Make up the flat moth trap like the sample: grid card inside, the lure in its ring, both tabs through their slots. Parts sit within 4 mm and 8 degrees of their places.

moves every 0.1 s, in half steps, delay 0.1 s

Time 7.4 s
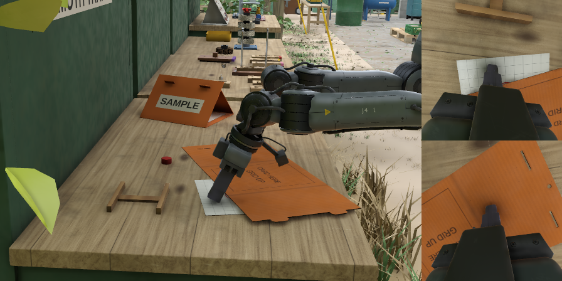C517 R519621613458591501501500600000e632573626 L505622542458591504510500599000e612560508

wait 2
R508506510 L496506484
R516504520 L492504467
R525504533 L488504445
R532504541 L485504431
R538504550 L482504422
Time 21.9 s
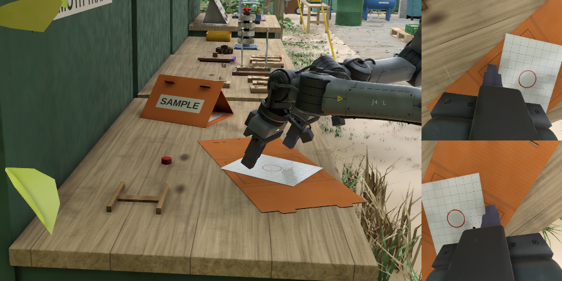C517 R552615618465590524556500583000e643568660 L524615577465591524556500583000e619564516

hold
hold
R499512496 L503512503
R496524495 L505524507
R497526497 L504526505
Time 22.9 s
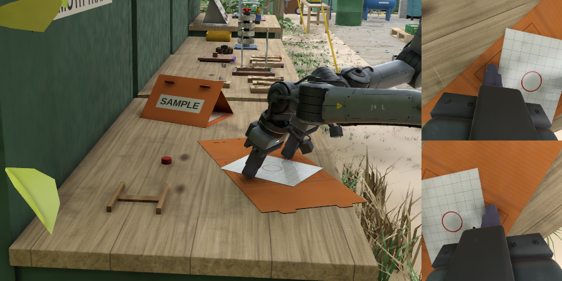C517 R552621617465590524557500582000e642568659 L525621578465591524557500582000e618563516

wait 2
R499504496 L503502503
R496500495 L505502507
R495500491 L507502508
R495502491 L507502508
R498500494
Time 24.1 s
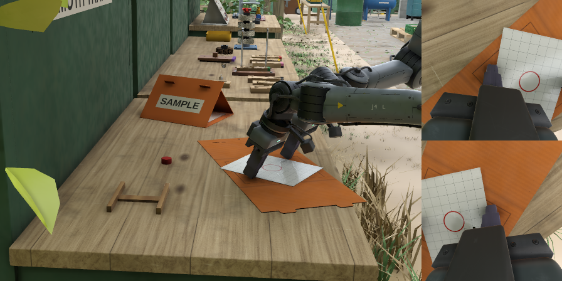C517 R551621616466591525557499582000e640568658 L525621579465591523556501583000e619563516

R489496500498488501500 L511498500502488499500
R485496501498484501500 L514498497502484499500
R483496500499478503500 L516496496502480499500
R479496501497472503500 L519496495502476499500
R475494501496468501500 L524496495502470499500
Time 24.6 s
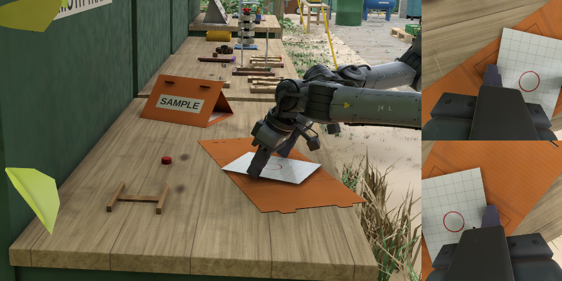C517 R549620617464591521548499588000e644570656 L527620577463591519547501588000e622565514

R474494499498466501500 L526496495502468499500
R473494497499466503500 L526494497503468501500
R473494497499466503500 L527494498503466501500
R475496495498464501500 L528496500502466499500
R474496493498464501500 L528494500502466499500
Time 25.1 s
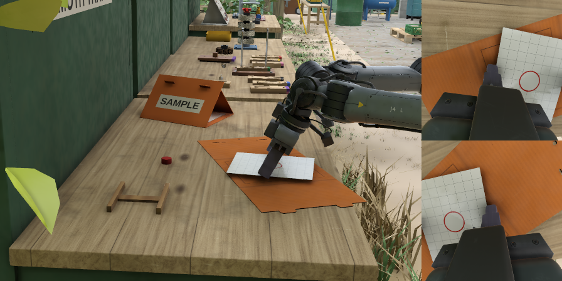C517 R541619618458591508517499599000e649574646 L534619574458590506516501599000e625568510

R475496490498464501500 L529494502502466499500
R477498489498466501500 L527496505502466499500
R480500486498470501500 L524496506503470501500
R482500485498472501500 L521496505503474501500
R486500486498476501500 L517498506503478501500
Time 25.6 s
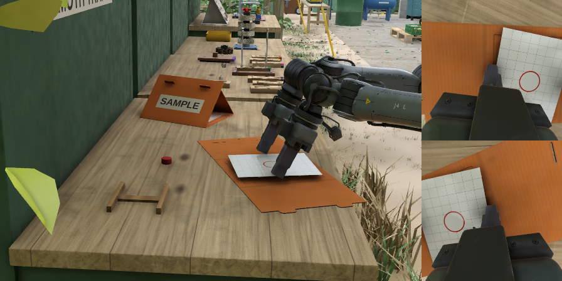C517 R535618617458591496488499599000e646575634 L541619573458591493487501599000e623567509

R490500489497482499500 L514498508503482501500
R495500491497488499500 L507496508
hold
hold
hold
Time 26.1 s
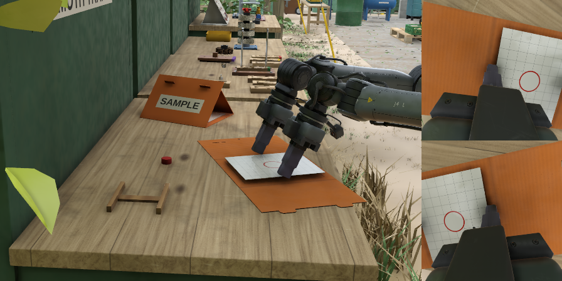C517 R532619615459591489472499596000e642575629 L545619573459590487472501596000e622566509

R500504496 L497502510
R499508496 L497506510
R500508496 L499506509
R500508496 L499506509
R502508495 L498504507
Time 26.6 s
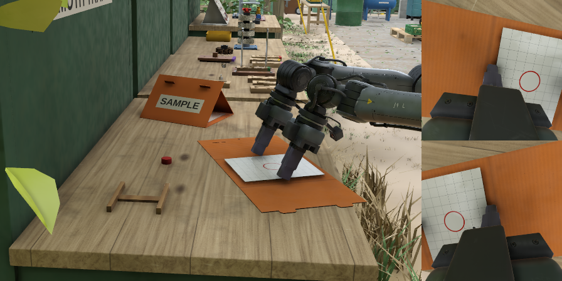C517 R532620616459591489472499596000e642575630 L544620573459590487472501596000e622566510

R500506496 L498502507
R501504497 L500500504
R500502500 L501500502
R500498504 L501498497502500499500
R498494507 L502494495
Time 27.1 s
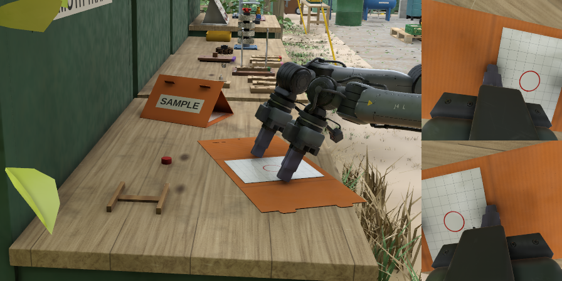C517 R532621616459591488471499596000e642575630 L544621573459590487472501596000e623566510

R498486507 L502486493
R498482507 L502480493
R500488504 L500486496
hold
hold
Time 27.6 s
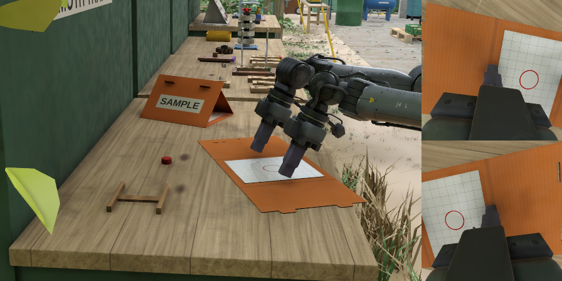C517 R532618617460591488471500596000e641575628 L545618571460591488472500596000e623567508

R498498501
R497496499500500500540 L500498500
R490488497499502503540 L500488496
R479478495498504507540 L504480488
R458472490499504509540 L509476473501500497500
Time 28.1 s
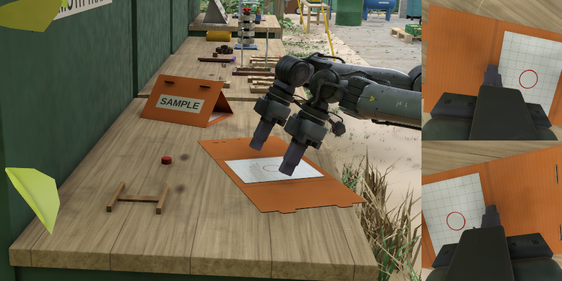C517 R530616617458590488472500596000e641575627 L545616571460591488472500596000e622567507

R441472484499504509540 L515476460
R425478477498506511540 L520480446500500496500
R416484476497508514532 L523486436
R414488474497508516500 L525490435500500496500
R414492474497508516500 L525494435
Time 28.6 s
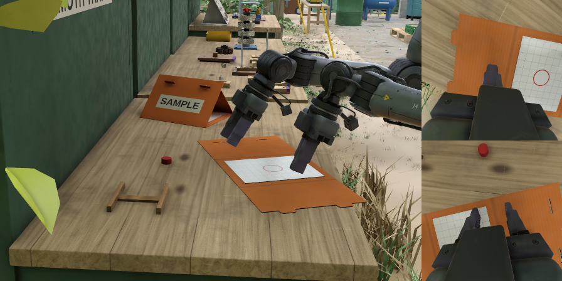C517 R511610612448585489478499598056e629572631 L551611557462592489472500596000e627569496

R412496475497508514500 L524498433500500496500
R413500477497508514500 L524500433500500496500
R422504480497506514500 L521502441500498496500
R432506485498506511500 L520504450
R446508488497504510500 L516506462501500497500
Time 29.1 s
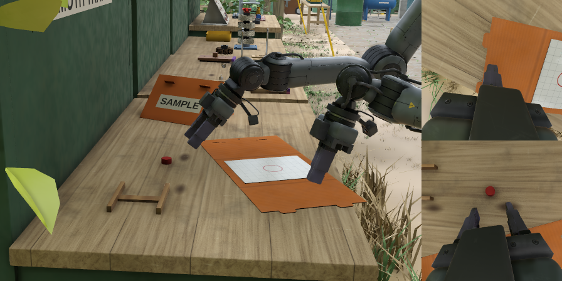C517 R488610605437577491485500599056e612564631 L557610540466593490471500596000e639571485

R459510492499504509500 L512506468
R473510495 L508506480
R482506498499502503500 L506506487
hold
R498502501
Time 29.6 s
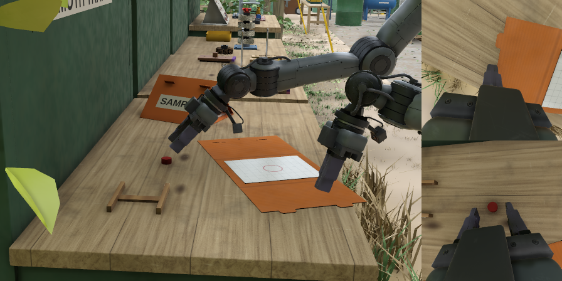C517 R479612604433573492488500599056e604559628 L560612533467594490472500596000e646572482

hold
hold
R488508496
R476520494
R473526495
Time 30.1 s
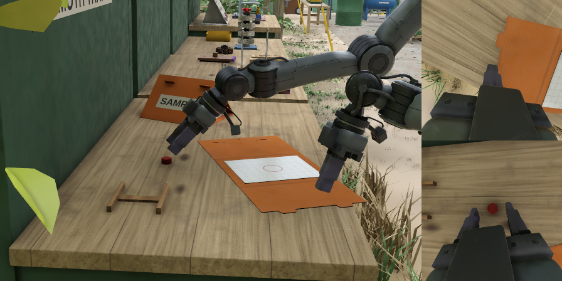C517 R477614603433573492488500599056e602558627 L560612534467594490472500596000e646572482

R480528497
R489524498
R496518500
hold
R500502500
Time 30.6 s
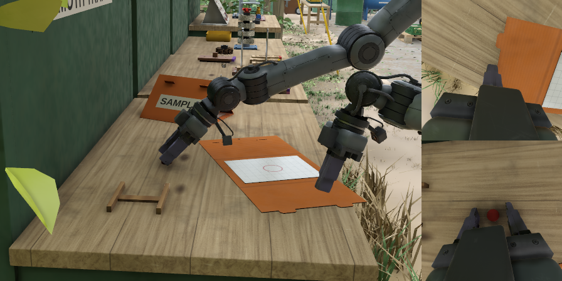C517 R473620603433573492488500599056e595551623 L560612533467594490472500596000e646572482

hold
hold
R500500500500500500465
hold
hold
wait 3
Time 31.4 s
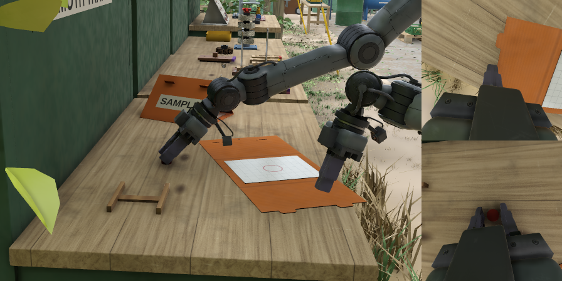C517 R473620603433573492488500599036e595551623 L560612534467594490472500596000e646572482

hold
hold
R500500500500500500496
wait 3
R502498499
R506488498
R512478498500498500500
R528472496500496500500
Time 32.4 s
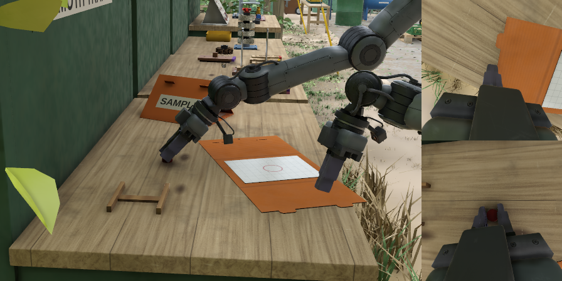C517 R473619603433573492488500599024e596552624 L560612534467594490472500596000e646572482

R545468496
R568472494500496500500
R583476488500494500500
R594482489e588548531
R598488487500496500500
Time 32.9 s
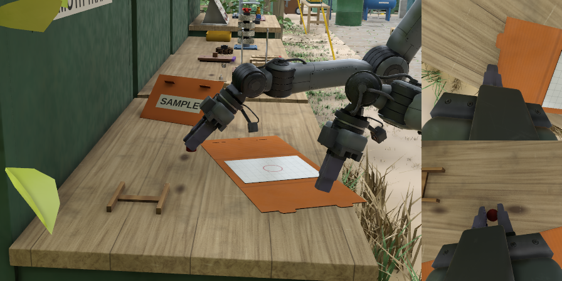C517 R491610601433573489484500599024e613565630 L560612534467594490472500596000e646572482

R600496487500494500500
R601500486498494501500
R601504486500494500500
R600508487500494500500
R589512488500494500500
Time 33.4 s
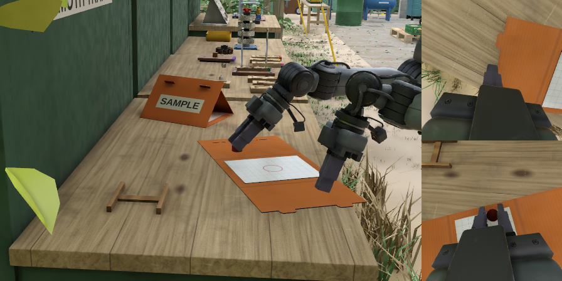C517 R517609597433573486479500598024e638574637 L560612534467594490472500596000e646572482

R578514490
R561514492500496500500
R545514494
R530514495
R518510497
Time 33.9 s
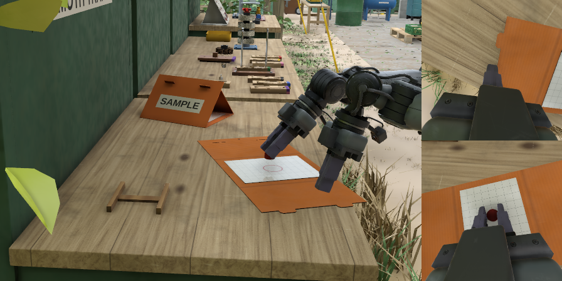C517 R537612595434573483475500597024e654574644 L560612534467594490472500596000e646572482

R508506499
hold
hold
hold
R499512503
R499522503
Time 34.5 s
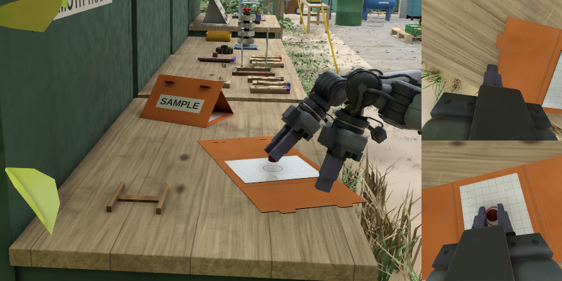C517 R539614595434573483475500597024e656574645 L560612534467594490472500596000e646572482

R501520502
R500514500
R500510500
R500506500
hold
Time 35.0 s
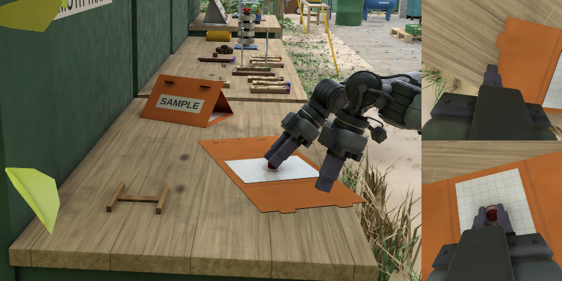C517 R539618595434573483475500597024e656574645 L560612534467594490472500596000e646572482

hold
hold
R500500500500498500522
hold
hold
hold
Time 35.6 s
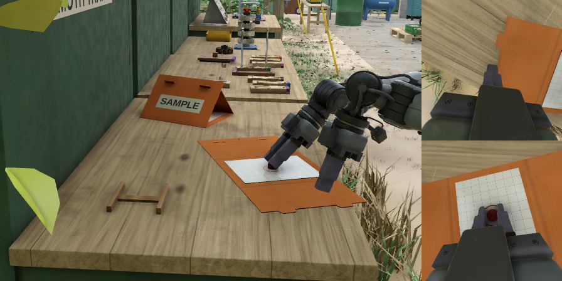C517 R539619595434573483474500597024e656574645 L560612534467594490472500596000e646572482

hold
hold
hold
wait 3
R499484503501500497500 L498500501499500498500
R497468510502500493500 L497500499500500496500
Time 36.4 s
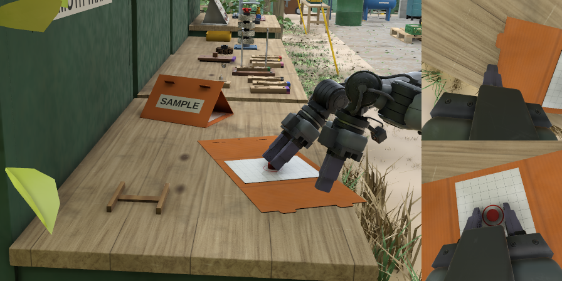C517 R539619595434573483474500597046e656574645 L560612534467594490472500596000e646572482

R491458527502498489500 L496498500
R487458541503498486500 L497498499500502496500
R492474531503500490500 L497500499
hold
hold
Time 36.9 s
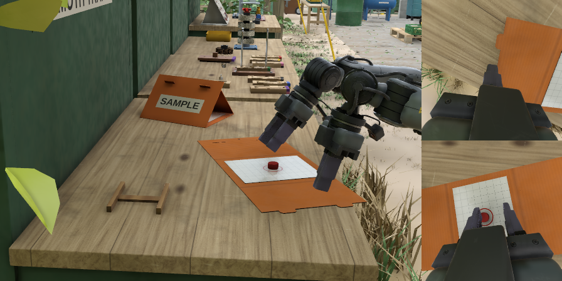C517 R537610602441579484474500596046e654575641 L559612533470595491472500596000e646573485

hold
R487490539504498492460 L496500500501500497500
R475480577506498483460 L493502498502500495500
R470484592508498480460 L491504499504502492500
R474494591505498479460 L495504498502502493500
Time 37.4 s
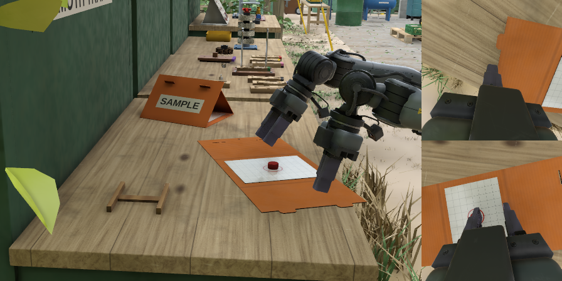C517 R535608610446583486473499596043e650576634 L558612533472596492472500596000e646573487

R476502590505498479471 L500508500502502493500
R475504588507498478500 L500508500502502493500
R475506593507496478500 L499508503502502493500
R472510591508496480500 L498510501502500493500
R474516591508498480500 L500510500502500493500
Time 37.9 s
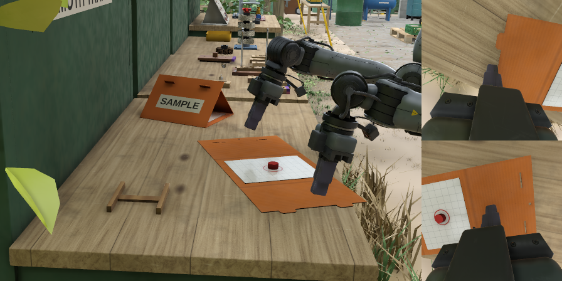C517 R528608633462592489471500596000e627571622 L558614533478597494474500597000e647574493

R476518590508500480500 L503508501502502493500
R479518580506500481500 L502508499502502495500
R481520569505498485500 L500508500500502496500
R485520552504498488500 L502506499500500496500
R491520538503500490500 L502504499501500497500
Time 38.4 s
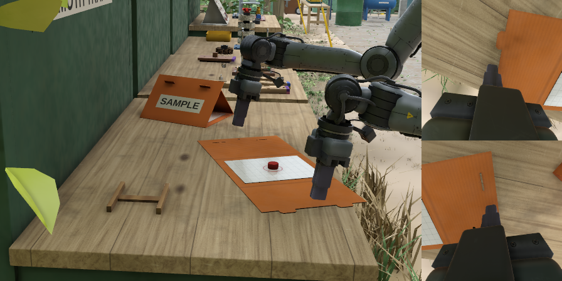C517 R521613658481598494468500595000e612563638 L558617533484599496476500597000e647575497

R494516524502500495500 L502504499501500497500
R499514513501500497500
R500508504501500497500
hold
hold
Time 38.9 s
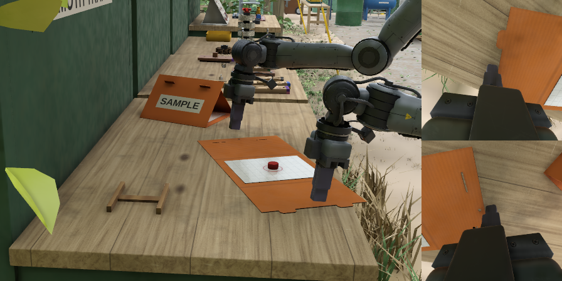C517 R519617664487599495468500595000e608559645 L558617533486599497476500597000e647575498

hold
hold
hold
R499510496502500493500 L496510501502500493500
R500520494505500485500 L495520504503500484500
R499520496506500483500 L495524504504500482500
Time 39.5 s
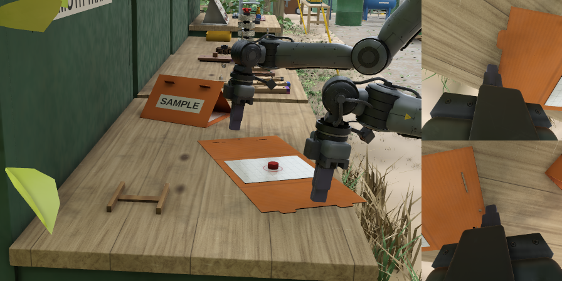C517 R519618664489599496468500595000e607559645 L558618533489599497476500597000e646575500

R502520499505500485500 L499522503505500483500
R504518499503500490500 L503518503
R504514499 L501512504501500497500
R502506495 L500508504
R502504493 L496504508
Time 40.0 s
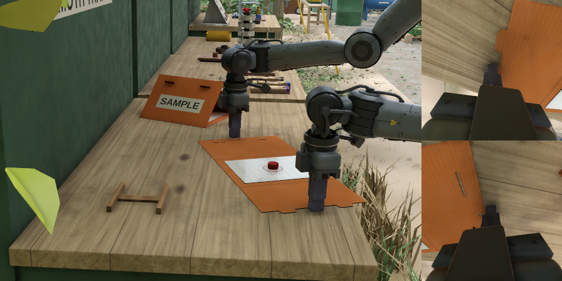C517 R519623663500600500468500595000e603555648 L558623534500600500476500597000e643574506

R503502490 L497504510
R503502490 L498502511
R502498495 L499498509
R503492497 L499494509
R501486497 L498488507
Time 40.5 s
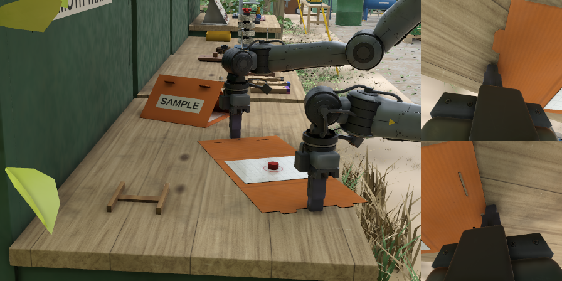C517 R520623662500600500468500595000e604556647 L557623535500600499475501597000e642574506

R500482494498498501500 L498482505501502502500
R500478489496498508500 L496478506499502509500
R501478491493498515500 L496478506497502516500
R505480490489498523500 L498480507495502525500
R505480490488500530500 L499480509494500534500
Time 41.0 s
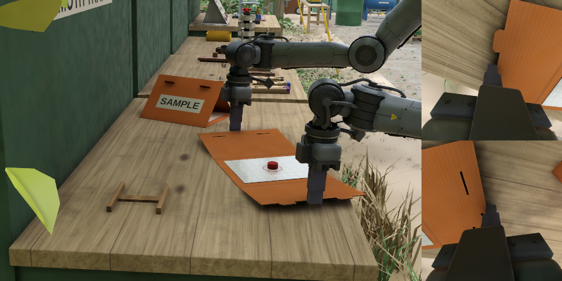C517 R520618662496600499468499595000e606558644 L557620535496600498475501597000e643574503

R504484488487500535500 L500482511492500537500
R502486489485498535500 L498484511492502537500
R502486489485498535500 L496484512493502539500
R501488487487500535500 L496486512495502538500
R501492487489502534500 L498490511495500534500
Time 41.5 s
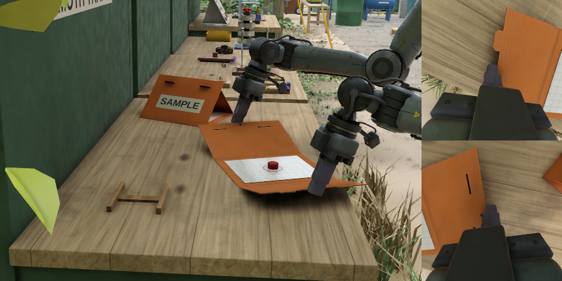C517 R520612661463592488468500595000e618567637 L556615536462592489475502597000e641571481

R500494489488504532500 L500492511495496532500
R501494491490502529500 L500494511494496530500
R501496491489500528500 L499496509493500528500
R501498491492500520500 L500498504497500520500
L501500502
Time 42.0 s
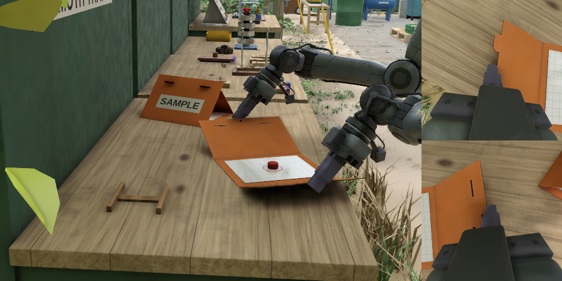C517 R520609659438576482472500596000e629572633 L556612537437575481471501596000e615553467

hold
hold
R504492492 L500490506500502500500
R504480488 L500478511
R503472486 L497468516
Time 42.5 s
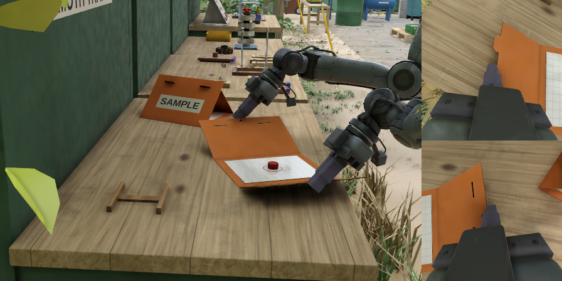C517 R520608659435573481472499596000e630572632 L555612537435573480472500596000e611549467

R505468483 L495460521502500499500
R506466481 L492454531510500503500e494494500
R505466479 L490454536517500505500
R504468477 L489458540524500506500
R507468478 L486460550529500509500
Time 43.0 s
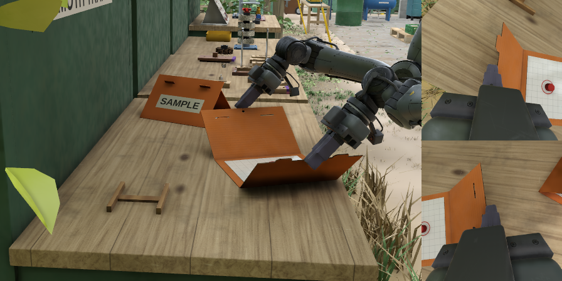C517 R521599654435573481472500596000e628572627 L554601544433573485471494596000e609548468

R508470476 L484464559531500510500
R507472474 L482470562531502510500
R507474472 L482482562532502512500
R508476469 L482494560534500511500
R510478469497500499500 L483504558533500509500
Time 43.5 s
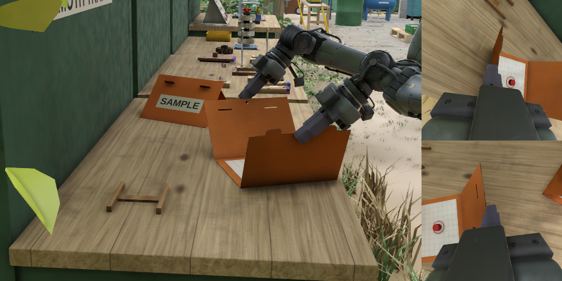C517 R523591647435573481472500596000e626571621 L549592560427568506474464590000e613554473

R508478469494500500500e493498498 L486512554531500510500
R505478468489500500500e521510580 L486514548522500507500
R508482465483500495500e543510644 L487512545510500503500
R515488460478498491500e538496644 L489512545
R518490451471498491500e522486605 L491514538
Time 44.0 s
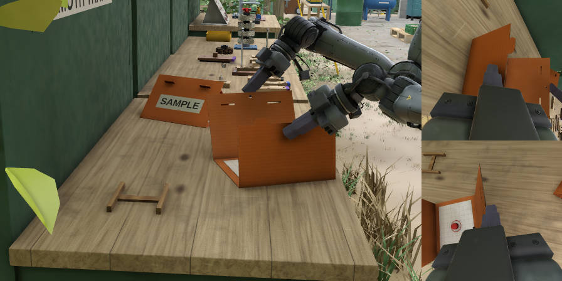C517 R525586639435573477472505596000e630572634 L545594572423560520476443579000e620562482

R519490442467498491500e512488566 L490516529
R518494440464498490500e508492538 L492516524
R516504441464500490500e513496525 L493514522
R516516441464500490500e524500519 L496514518
R519528442467500491500e530500517 L497512516
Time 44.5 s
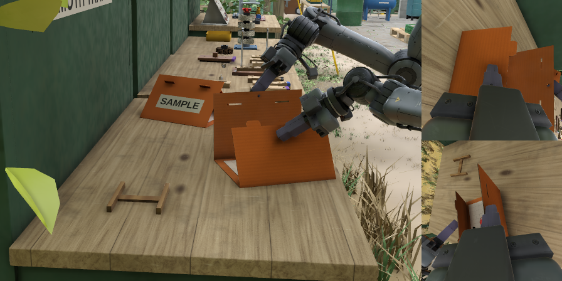C517 R530583623442568454474538589000e635570652 L542599583423560520476443579000e618563490

R518532446471500491500e532500516 L498510511
R514532452481500494500e527500516 L497508510
R513530459e524500512 L498506507
R511524466e518502502 L499504503
R509518473 L501502502
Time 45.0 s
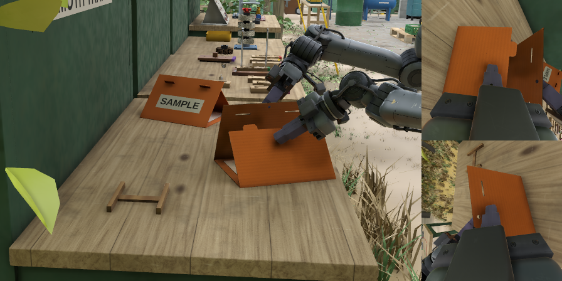C517 R535591609446560441477558579000e642570656 L541601586423560520476443579000e618564494

R506512481
R503508486
R502504493
hold
hold
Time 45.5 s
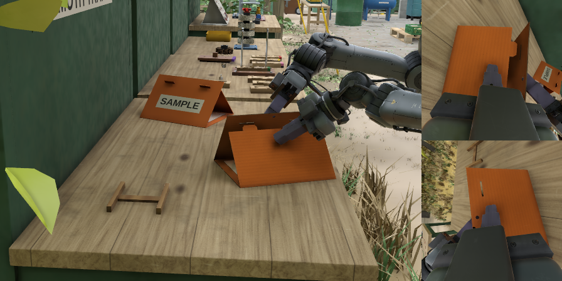C517 R536595604446560441477557579000e645571654 L541602586423560520476443579000e618564494

R501502497 L499502503
R500504496 L498504505
R502504493 L498504505
R502504493 L498504505
hold
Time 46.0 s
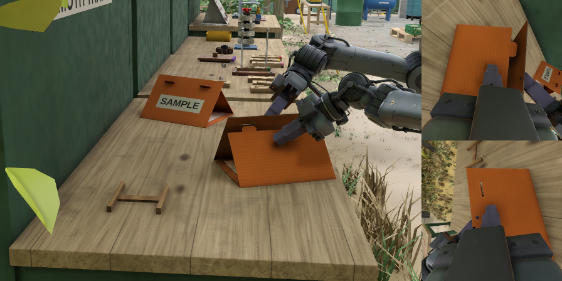C517 R536595603446560441477557579000e645571653 L541602587423560520476443579000e618564495

hold
L500500500
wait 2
R501504497
R502506495
R502504495
R501502497
